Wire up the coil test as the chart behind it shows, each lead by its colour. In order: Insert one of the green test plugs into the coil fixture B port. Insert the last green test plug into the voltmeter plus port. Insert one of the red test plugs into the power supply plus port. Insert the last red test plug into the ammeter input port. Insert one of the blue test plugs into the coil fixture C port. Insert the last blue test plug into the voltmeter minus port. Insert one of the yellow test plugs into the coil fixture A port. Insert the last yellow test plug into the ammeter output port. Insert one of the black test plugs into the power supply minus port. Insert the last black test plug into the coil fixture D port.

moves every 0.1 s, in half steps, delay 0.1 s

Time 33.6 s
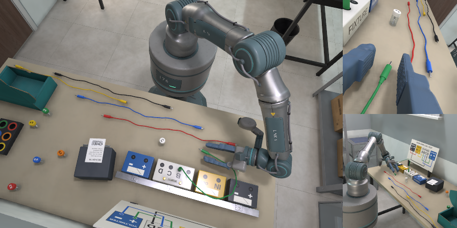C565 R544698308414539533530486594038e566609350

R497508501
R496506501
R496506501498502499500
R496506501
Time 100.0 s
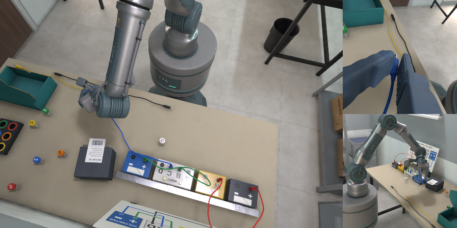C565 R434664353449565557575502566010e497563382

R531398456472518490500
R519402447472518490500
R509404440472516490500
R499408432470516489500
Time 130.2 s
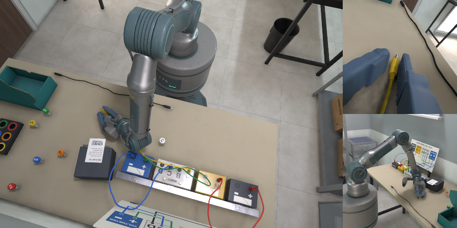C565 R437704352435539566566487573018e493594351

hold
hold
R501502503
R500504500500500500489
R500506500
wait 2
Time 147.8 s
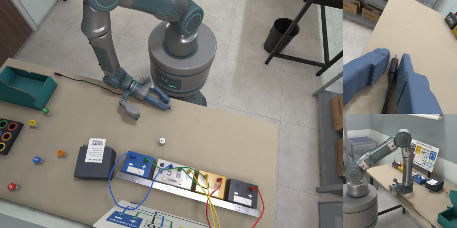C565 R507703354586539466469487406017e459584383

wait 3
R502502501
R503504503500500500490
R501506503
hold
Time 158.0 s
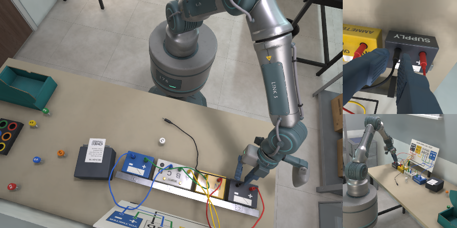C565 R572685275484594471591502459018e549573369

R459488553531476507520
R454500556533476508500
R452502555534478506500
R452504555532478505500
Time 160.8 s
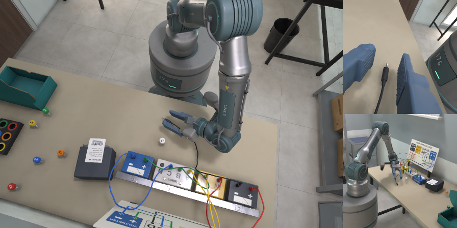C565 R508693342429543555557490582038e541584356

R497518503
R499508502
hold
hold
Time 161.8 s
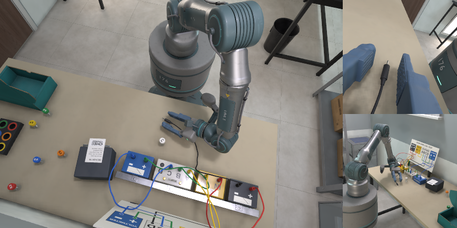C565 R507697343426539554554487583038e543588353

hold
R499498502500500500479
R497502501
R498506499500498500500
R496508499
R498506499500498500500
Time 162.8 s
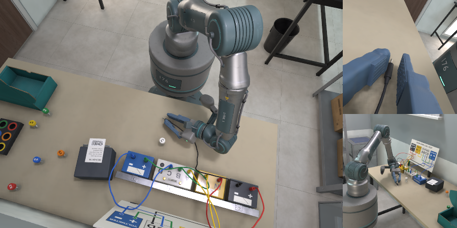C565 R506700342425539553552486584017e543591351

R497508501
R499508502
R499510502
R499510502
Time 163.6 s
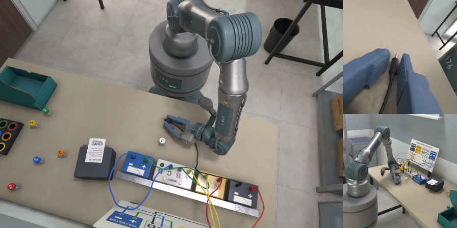C565 R506704341424539552552487585017e544594349

hold
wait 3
R499502504
R499504504500500500490
hold
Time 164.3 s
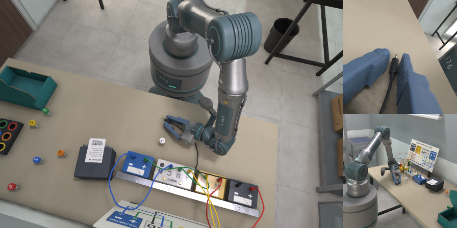C565 R506704341424539552552487585017e543593350

R499504504
hold
hold
R501504504501500498497
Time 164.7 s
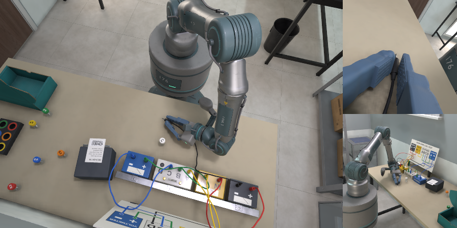C565 R506704341424538552552487585010e544594349

R501504504501500498497
R501504504501500498497
R501504504499500497497
R501504504498500499497
R501504504498500499497
R501504504501500498497
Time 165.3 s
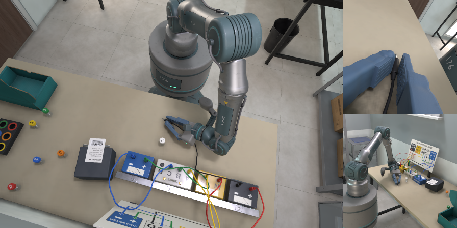C565 R506704341423538552551487585010e544594349

R501504504501500498497
R501500504499502497497
R501492504
R501476504494504498497
R499460504488508498500
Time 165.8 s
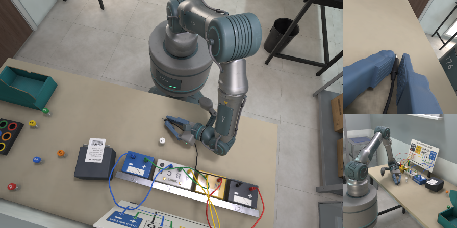C565 R506703341424539552552487585010e543592350

R493450506479516494497
R491448507472522494497
R488448509469526493497
R486450508468526495500
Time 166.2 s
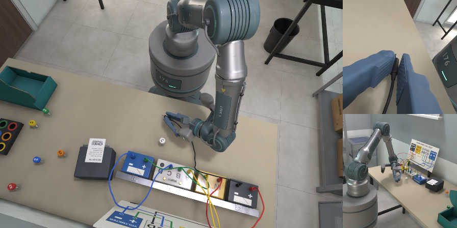C565 R505695342430548554559496581010e539583356

R487450506468526495497
R489450500469524493497
R495450492469524493497
R499454485469524493497
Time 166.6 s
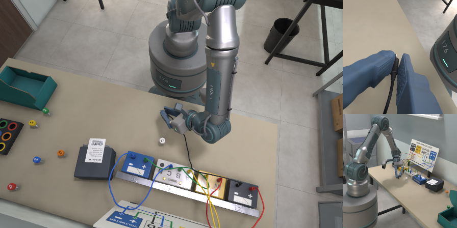C565 R502684342444565552574511566010e529567370

R504456478468526495497
R508458473468526495497
R508460471468524495497
R512462468467524492497
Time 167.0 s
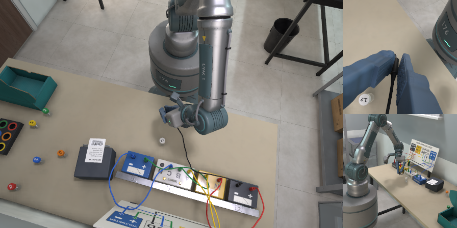C565 R504676337456578545585520548010e526560380

R512464466467524492497
R515466465467524492497
R518470464468524495500
R518470462466524494497
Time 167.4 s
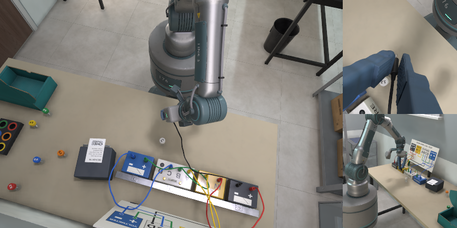C565 R506670331466588534592524530010e524557386

R519474460467526492497
R521478459467526492497
R518488457469524493497
R512502455466524494497
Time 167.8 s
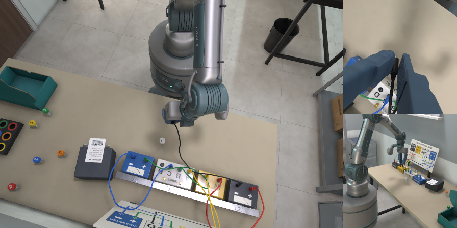C565 R510665322475595519597524507010e523554392

R503516456466524494497
R495526460467524492497
R488530462467524492497
R483530464466524494497
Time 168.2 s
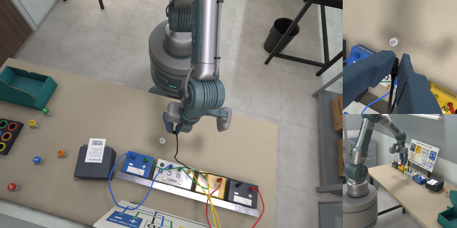C565 R511669312481598498597518483010e522553394

R481530465466524494497
R481528465466524494497
R481530465466524494497
R483530466466524494500
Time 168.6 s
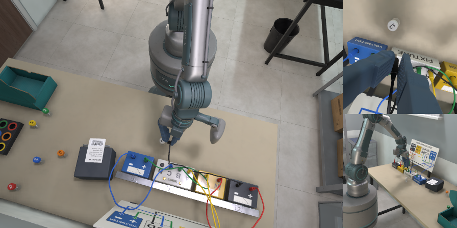C565 R508675305483597481593509465010e520553393

R485532467469522493497
R487534465474518495500
R488530468482512498497
R491522471490506498500
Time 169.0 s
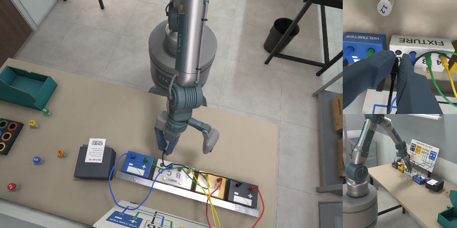C565 R505682298483592464587497450010e519555389

R493512478
R494506483
hold
R499498497
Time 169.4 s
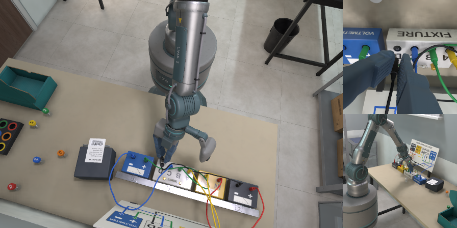C565 R503685292483590461585494448010e518558384

R499496502
hold
hold
R499500502
R499504502
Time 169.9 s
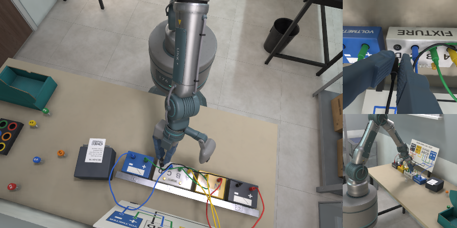C565 R503686292483590461585494448010e518558384

R499506502
R499508502
R499508502
R499508502
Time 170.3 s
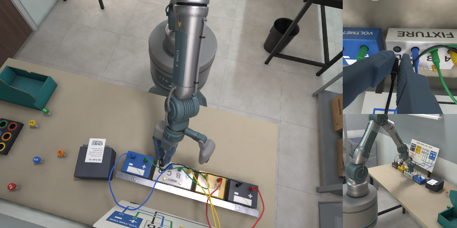C565 R503687292483590461585494448010e518559383

R499506502501500498500
R499506502
R500508500
R499508497
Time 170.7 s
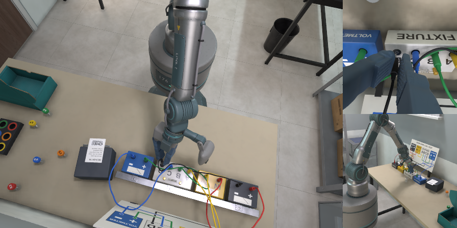C565 R503689291484591461585493448010e518560381

R499508497
R498508499
R499510502
R501510504
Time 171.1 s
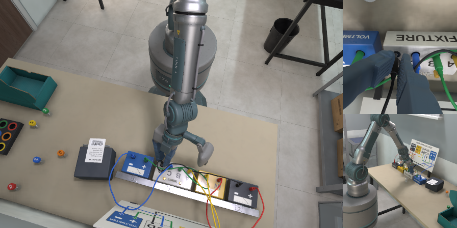C565 R503692291484591461585493448010e518561379

R501508504
hold
hold
R499498502500500500497
hold
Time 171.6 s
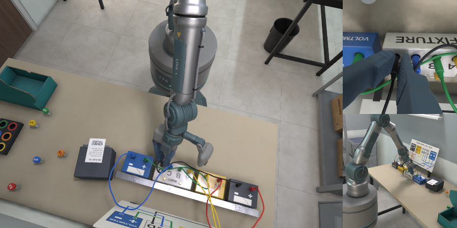C565 R503693291483591461585493448010e518561378

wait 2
R499498504500500500497
R499498504500500500497
hold
R501502504
R500506506
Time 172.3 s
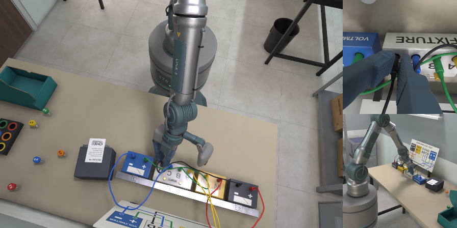C565 R503693291483591461585493448010e518561378

R500512506
R500516506
R500518506503500499495
R500520506
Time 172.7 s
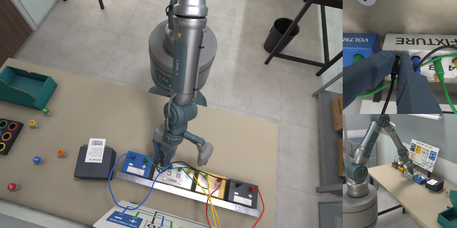C565 R503694291483590460586493449009e518562378

R500524506
R502524507
hold
hold
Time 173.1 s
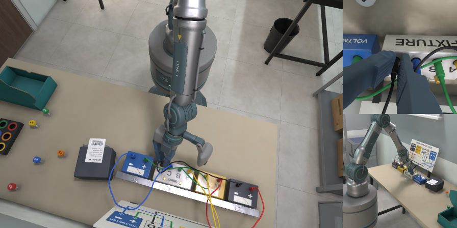C565 R503694291483590460586493449009e518562377

hold
hold
hold
hold
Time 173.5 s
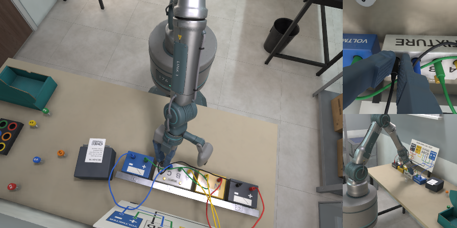C565 R503694291483590460586493449009e518562377

hold
R501510509
R501500509504502499510
R501496509503502499508
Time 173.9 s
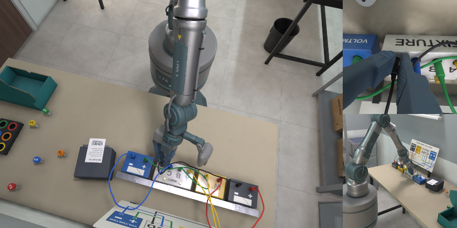C565 R503694291483590461585494448010e518562377

hold
hold
R499496504
R501480503
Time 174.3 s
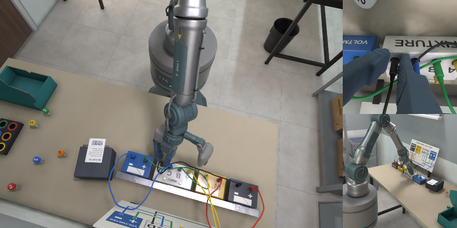C565 R503694291483591461585493448017e518562378

R502460505
R507432515
R510418531500500500509
R514410548
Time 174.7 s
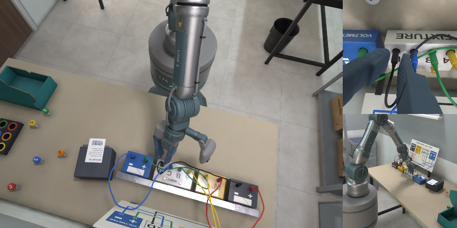C565 R504685293483591461585493448017e518559383

R515414563
R517416570
R516420572
R518420573
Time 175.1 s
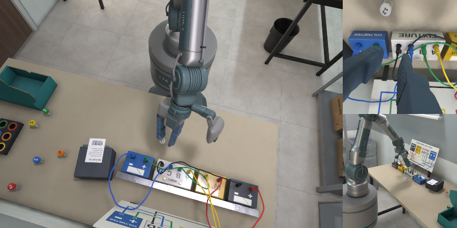C565 R508666307483591461585493448026e521548408

R516426572
R513446562
R510474548
R507502528
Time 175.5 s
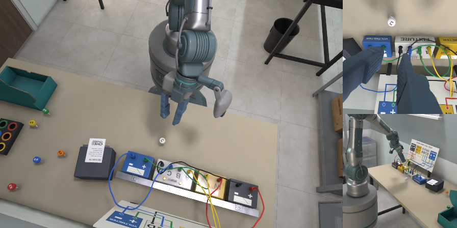C565 R511655318483591461585493448026e521546423

R502514511
R501514503
hold
hold
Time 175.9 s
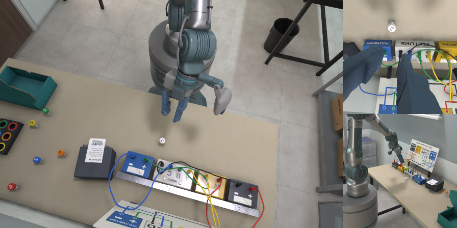C565 R511658320483591462585493448026e522546425

hold
hold
hold
hold
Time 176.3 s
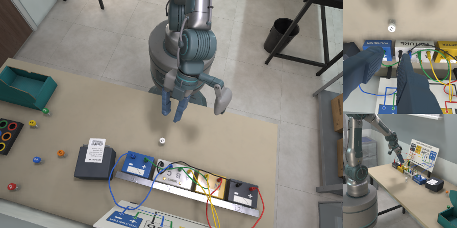C565 R511657320483591462585494448026e522546425

hold
hold
hold
hold
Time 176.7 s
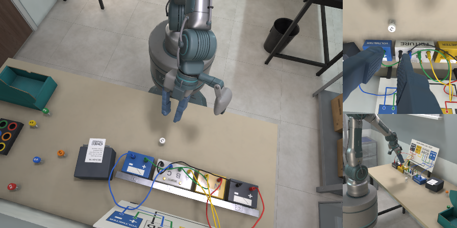C565 R511657320483591462585494448026e522546425

done
